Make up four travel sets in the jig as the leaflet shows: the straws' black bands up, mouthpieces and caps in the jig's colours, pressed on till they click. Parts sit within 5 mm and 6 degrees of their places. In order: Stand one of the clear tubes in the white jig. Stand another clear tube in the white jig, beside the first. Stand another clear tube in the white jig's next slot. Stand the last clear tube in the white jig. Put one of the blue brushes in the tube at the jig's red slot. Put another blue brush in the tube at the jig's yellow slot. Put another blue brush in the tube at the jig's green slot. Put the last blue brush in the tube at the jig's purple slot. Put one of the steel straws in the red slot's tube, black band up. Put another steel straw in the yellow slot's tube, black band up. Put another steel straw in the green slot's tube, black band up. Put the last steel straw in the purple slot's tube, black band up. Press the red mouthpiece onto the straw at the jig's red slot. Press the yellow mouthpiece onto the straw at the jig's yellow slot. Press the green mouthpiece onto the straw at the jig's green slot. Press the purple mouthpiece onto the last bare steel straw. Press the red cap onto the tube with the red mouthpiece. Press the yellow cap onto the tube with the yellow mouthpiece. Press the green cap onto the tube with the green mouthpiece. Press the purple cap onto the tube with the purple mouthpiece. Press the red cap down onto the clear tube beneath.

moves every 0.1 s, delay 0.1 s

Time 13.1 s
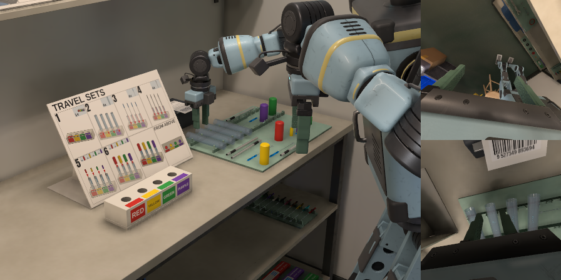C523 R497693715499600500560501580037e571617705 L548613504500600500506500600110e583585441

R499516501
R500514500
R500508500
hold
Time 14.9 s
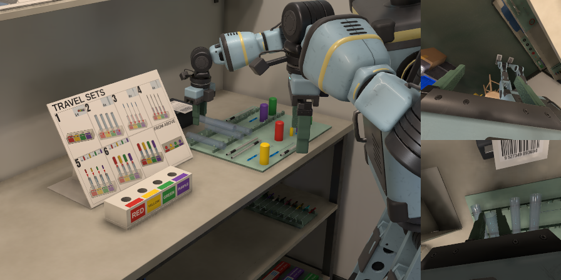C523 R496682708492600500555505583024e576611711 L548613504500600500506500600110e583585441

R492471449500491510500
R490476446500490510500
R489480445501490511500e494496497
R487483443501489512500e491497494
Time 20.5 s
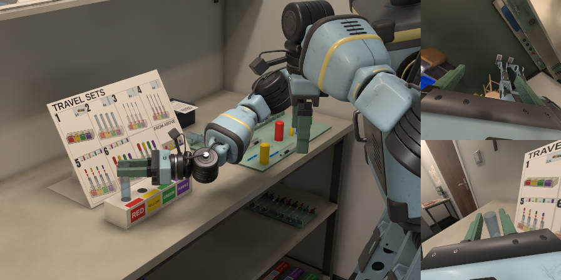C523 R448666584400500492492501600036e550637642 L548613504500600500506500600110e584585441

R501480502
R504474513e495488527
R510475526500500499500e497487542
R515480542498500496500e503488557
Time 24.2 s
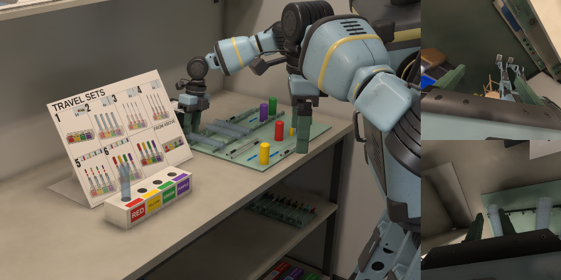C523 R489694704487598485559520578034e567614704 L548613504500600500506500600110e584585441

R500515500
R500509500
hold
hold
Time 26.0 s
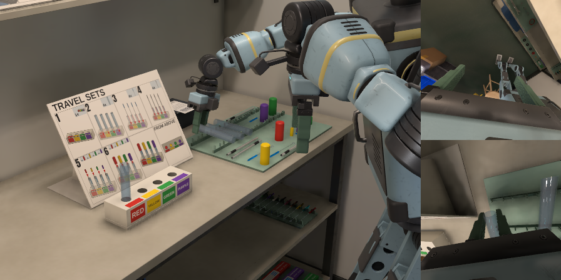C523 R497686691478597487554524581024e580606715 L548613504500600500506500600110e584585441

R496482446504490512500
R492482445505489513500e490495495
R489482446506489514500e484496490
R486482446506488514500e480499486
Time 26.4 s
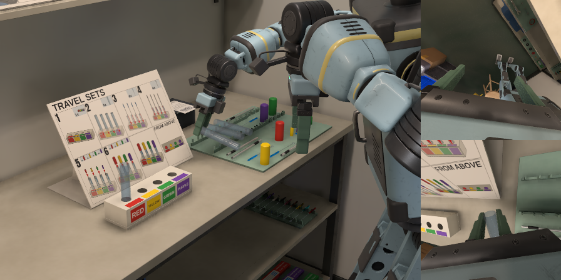C523 R495678667462592488535526590024e576604713 L548613504500600500506500600110e584585441

R483483447507488514500e476502482
R482484447508489513500e472503478
R479483447509489513500e470503474
R478483448509490513500e469502469
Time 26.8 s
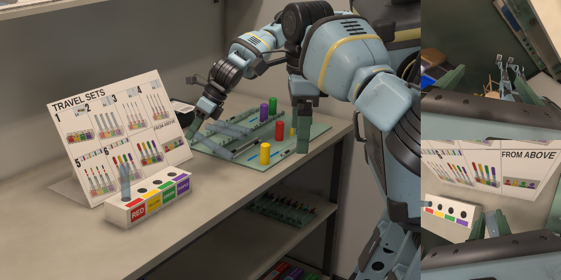C523 R488671643446583491514520597024e564605703 L548613504500600500506500600110e583585441

R478483450509491512500e470501466
R476483450509491511500e470499462
R475484451508493509500e472498460
R476485455507494507500e475497459
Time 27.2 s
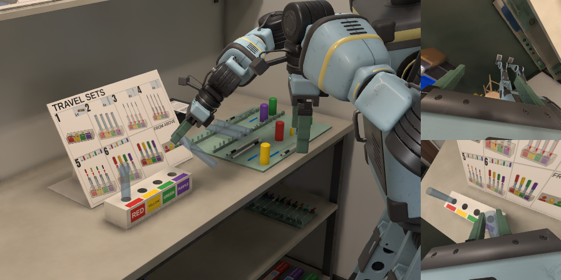C523 R478663621433574493498507600024e551605686 L548613504500600500506500600110e583585441

R480487464505495505500e482496467
R485492477503497502500e488496477
R492496488
R498498496
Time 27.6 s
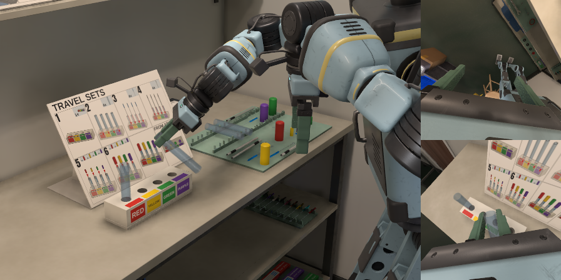C523 R470659607429570494492500600024e545603675 L548613504500600500506500600110e583585441

hold
hold
R500501500
hold
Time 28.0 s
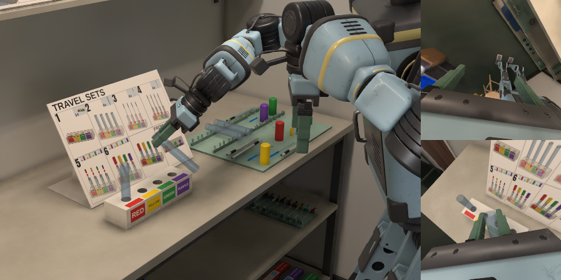C523 R469658607429570494492500600024e545603675 L548613504500600500506500600110e583585441

hold
R497497498500500504500
R494493496500500508500
R492489493499500513500
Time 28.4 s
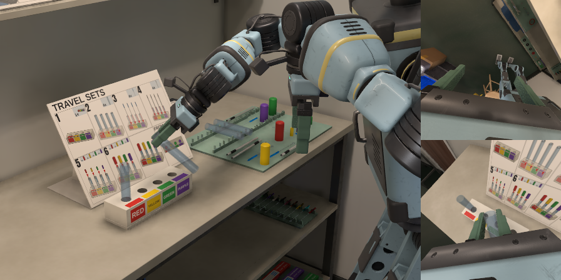C523 R468657606426567494492500600024e545604675 L548613504500600500506500600110e583585441

R490485491498500519500
R488484489498500526500
R486484488498500530500e501522491
R485487488498500530500e501524486
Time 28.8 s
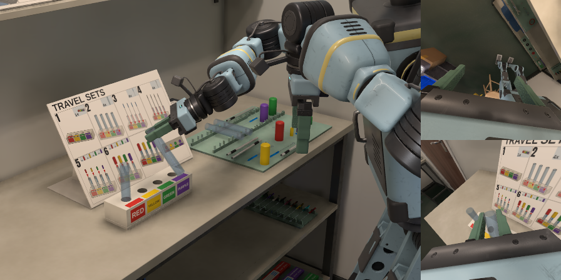C523 R464651602409541493492499600024e545612673 L548613504500600500506500600110e583585441

R486491488498500527500e501525483
R489498489498500522500e501523482
R492503492499500516500
R496507496500500509500
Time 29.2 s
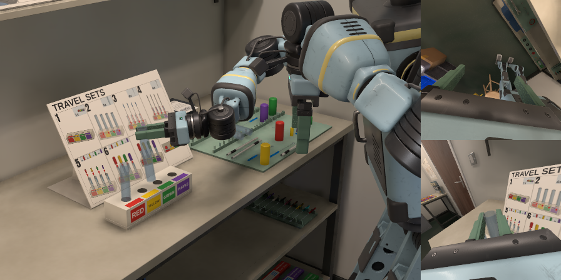C523 R458649597400505492492500600024e546621665 L548613504500600500506500600110e583585441

R499512499
R500515500
R500515500
R500519500
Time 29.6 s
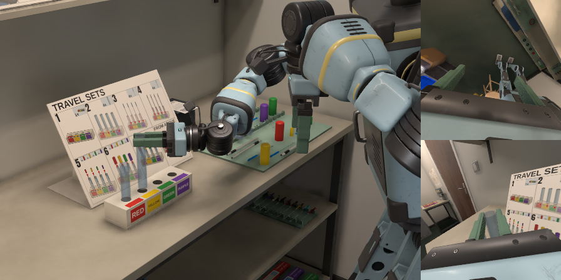C523 R457654596400500492492499600024e547625662 L548613504500600500506500600110e583585441

R500524500
R501530500e503512492
R501527501e503510493
R501521501e503509495
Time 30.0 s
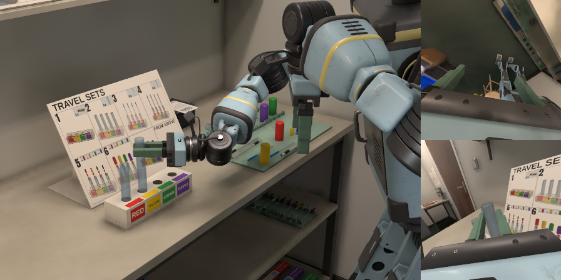C523 R457661596400499492492499600024e548629659 L548613504500600500506500600110e583585441

R502518500499500499506e503507496
R502512500
hold
hold
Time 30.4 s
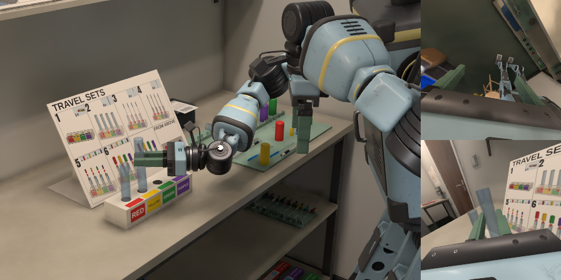C523 R457666596400499492492499600024e549631658 L548613504500600500506500600110e583585441

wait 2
R501500500
R501497500
R503496504
R505496507500500501500
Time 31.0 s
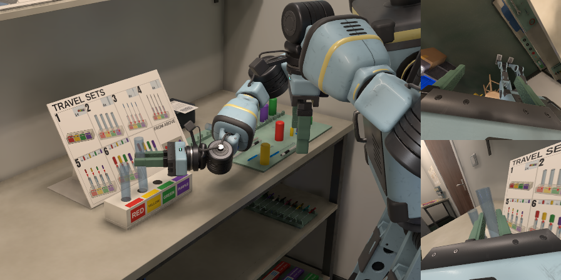C523 R457665596400500492492499600024e549631660 L548613504500600500506500600110e583585441

R507498509500500502500
R508499510499500503500
R507500510
R506501508500500502500
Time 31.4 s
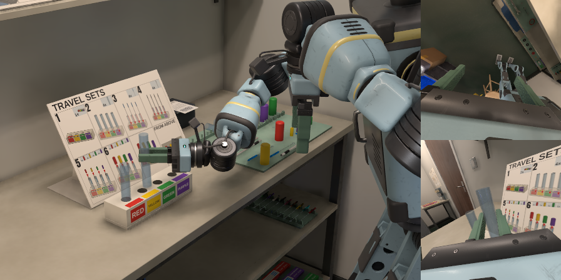C523 R460664600400497492492500600024e550631664 L548613504500600500506500600110e584585441

R504503505
R501505502
hold
R500502499
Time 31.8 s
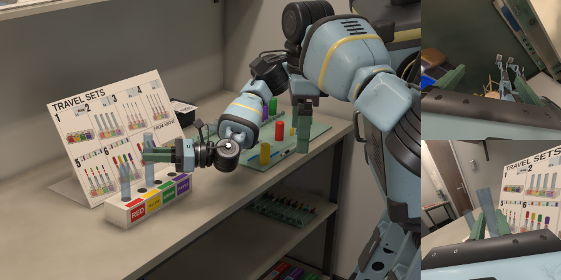C523 R462665602400495492492500600024e551632665 L548613504500600500506500600110e584585441

hold
hold
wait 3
R500501500500500499510
R500501500500500499507
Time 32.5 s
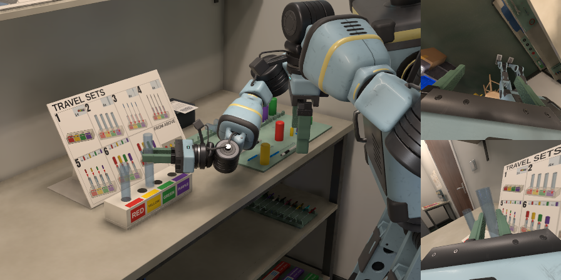C523 R462665602400496492492500600028e551632665 L548613504500600500506500600110e583585441

R500501500
hold
R500499500
R500493500
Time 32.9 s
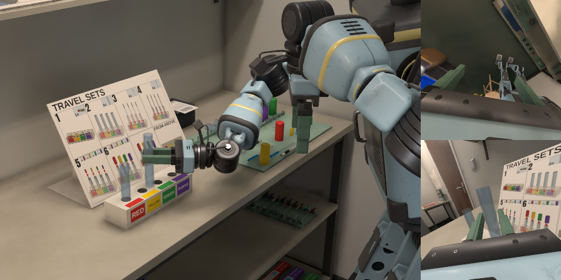C523 R462666602400496492492500600031e551632665 L548613504500600500506500600110e583585441

R499486501500500499500e497489506
R499482501500500498500e496486507
R499482500500500498500e496487508
R499483500500500498500e497489507
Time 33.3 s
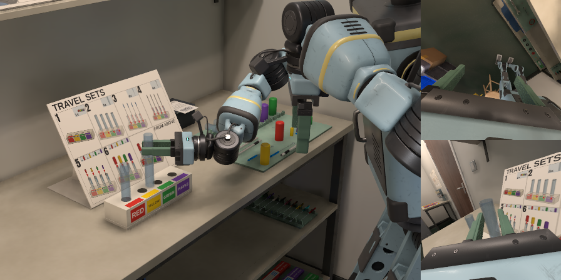C523 R462658602400498492492500600031e549627668 L548613504500600500506500600110e584585441

R499485500500500498500
R499490500
hold
hold
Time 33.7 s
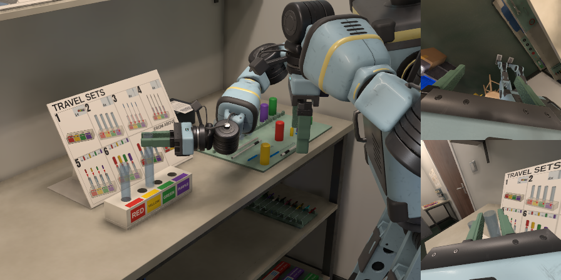C523 R461654602400500492492500600031e549625670 L548613504500600500506500600110e584585441

R500500500500500500490
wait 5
R500500500
hold
hold
R499496499
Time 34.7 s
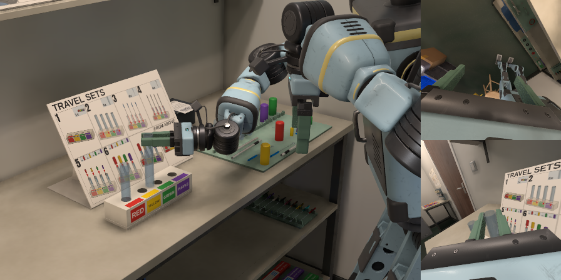C523 R461654602400500492492500600024e549625670 L548613504500600500506500600110e584585441

R498493498
R495494494
R493497490
R492499488
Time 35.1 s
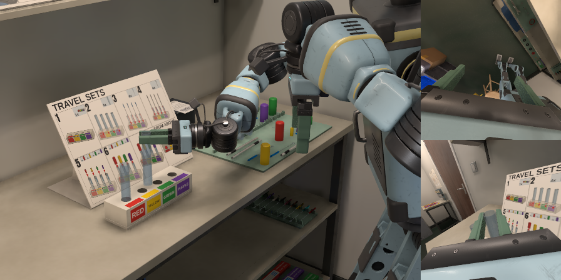C523 R459652600400500492492500600024e548624667 L548613504500600500506500600110e584585441

R492501488
R495505492
R498508497e499501494
R499508500
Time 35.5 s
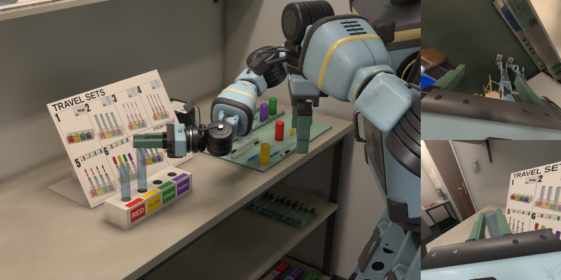C523 R457654596400500492492500600024e547625663 L548613504500600500506500600110e583585441

R500506500
hold
R500502500
hold
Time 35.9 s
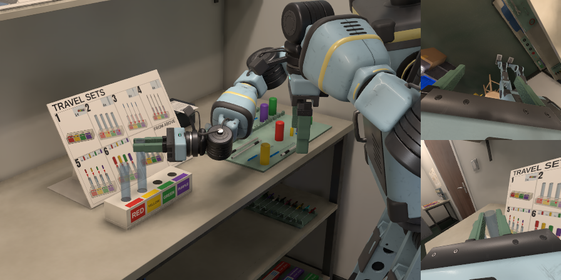C523 R457656596400500492492500600024e547626662 L548613504500600500506500600110e584585441

hold
hold
R500509500
R500517500
R501520499
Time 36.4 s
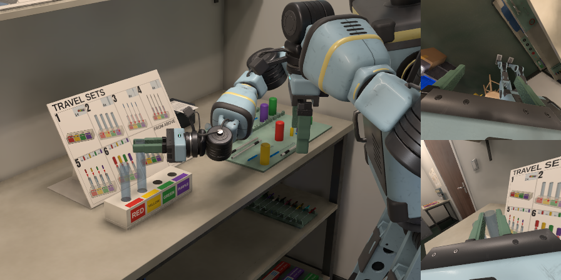C523 R457659596400500492492500600024e548628661 L548613504500600500506500600110e584585441

R500518500
R500515500e501505494
R500511500
hold
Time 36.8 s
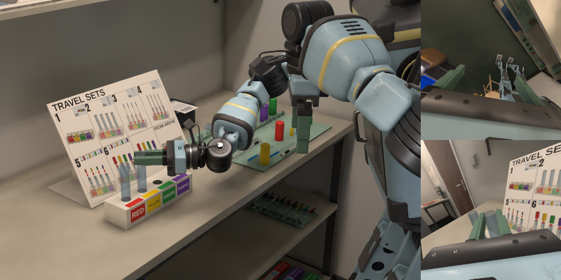C523 R457666596400500492492500600024e549631658 L548613504500600500506500600110e583585441

hold
R500500500
hold
hold
hold
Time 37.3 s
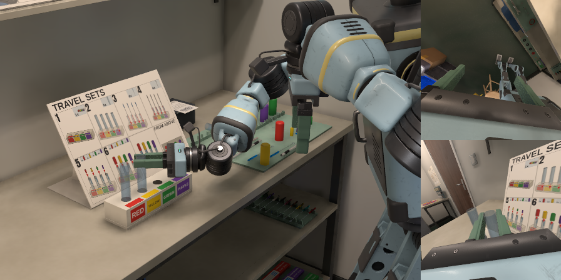C523 R457667596400500492492500600024e549632658 L548613504500600500506500600110e583585441

R500500500500500500512
hold
hold
hold
hold
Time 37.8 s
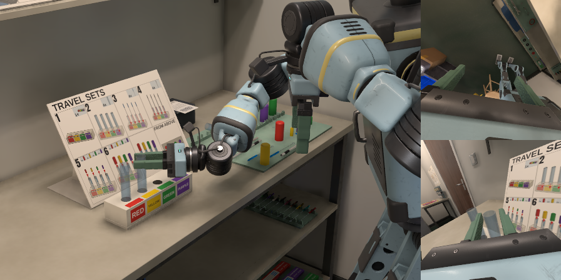C523 R457667596400500492492500600036e549632658 L548613504500600500506500600110e583585441

hold
R500491500
R500481501
R500472507499500500500
R502469515498500499500e498480524
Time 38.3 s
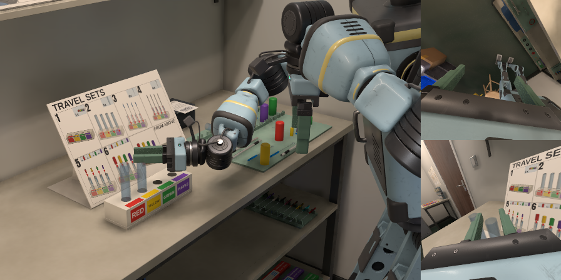C523 R457659597400500492492501600036e548628662 L548613504500600500506500600110e583585441

R504472532496500496500e503477538
R507479547495500493511e510478550
R510489556494501489500e517478555
R512495558493501485500e521476553
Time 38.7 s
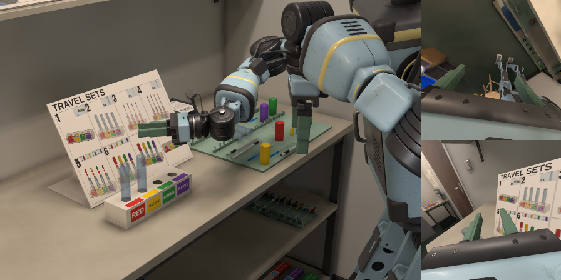C523 R460650616401510492493509599047e552618682 L548613504500600500506500600110e584585441

R513500558493501482500e525474549
R515505558493502480500e527473544
R518508558492504478500e528471539
R520511557492505476500e528471534
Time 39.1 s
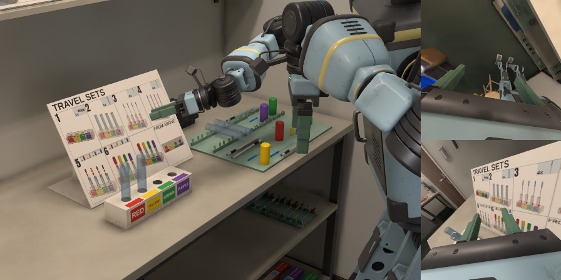C523 R467652642408538493502521598047e564606702 L548613504500600500506500600110e584585441

R520512556493505475500e526471527
R521513554494506475500e523472521
R521513552494507476500e520475516
R523516552495507476500e518483513
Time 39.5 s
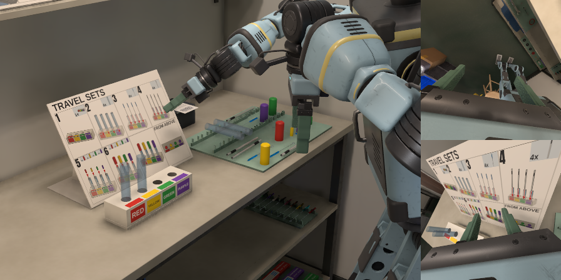C523 R477657666427568495519528594047e575595713 L548613504500600500506500600110e584585441

R524516552496508476500e517493511
R527518552496508475500
R529520552496509475500
R530519552497509476500
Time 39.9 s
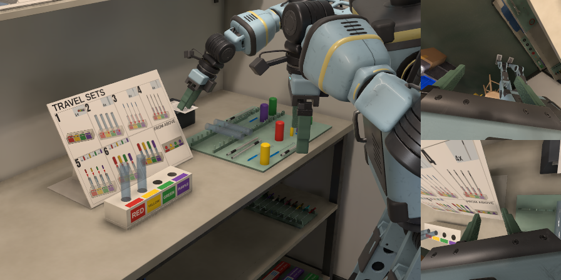C523 R488665689456590497540523589047e581593717 L548613504500600500506500600110e584585441

R531521551499508477500
R531522549500508479500
R530524546500507482500e499505499
R528525543500506485500e496506498
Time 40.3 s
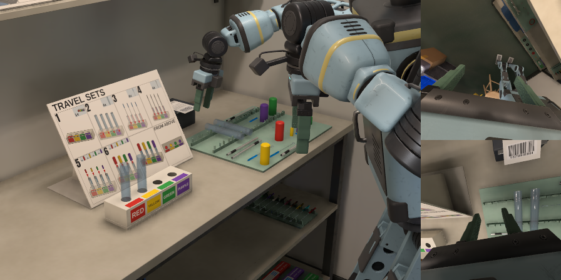C523 R501675711485599499556509583047e582595717 L548613504500600500506500600110e584585441

R522523533501505488500
R515520520501503492500
R508512510
hold
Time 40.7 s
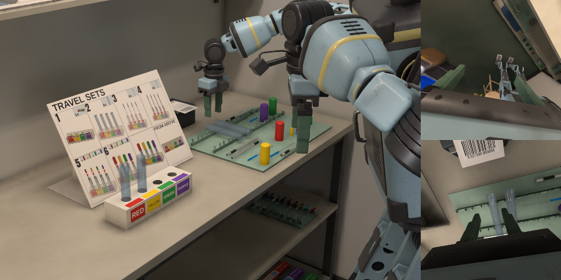C523 R508683721498600500560502580047e581598716 L548613504500600500506500600110e583585441

hold
hold
hold
R495508503500500499494
R492517507
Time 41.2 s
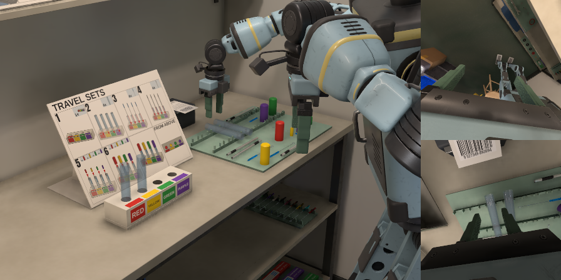C523 R508683722498600500560502580047e579599715 L548613504500600500506500600110e583585441

R491522508
R492522507
R495520504
R499519502
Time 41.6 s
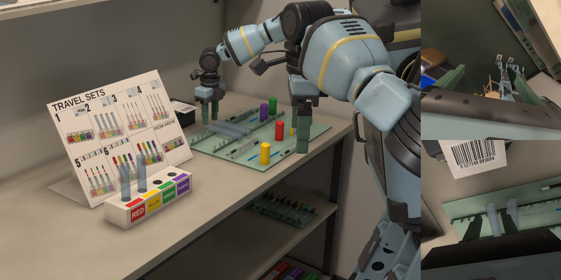C523 R504693725499600500560501580041e573606711 L548613504500600500506500600110e583585441

R500517501
R500514500
R500508500
hold
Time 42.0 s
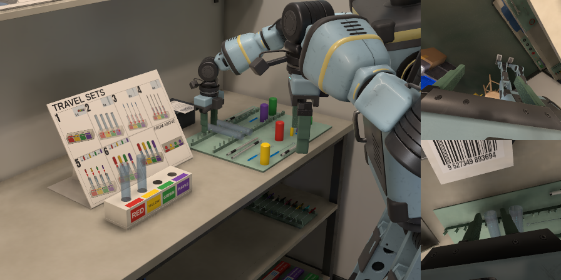C523 R504699725498600500560501580041e572610709 L548613504500600500506500600110e583585441

hold
R500500500500500500480
hold
hold
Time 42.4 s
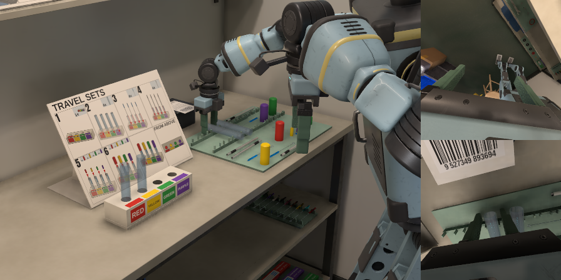C523 R504700725498600500560501580027e572610709 L548613504500600500506500600110e583585441

hold
hold
hold
R500492500
R500483497
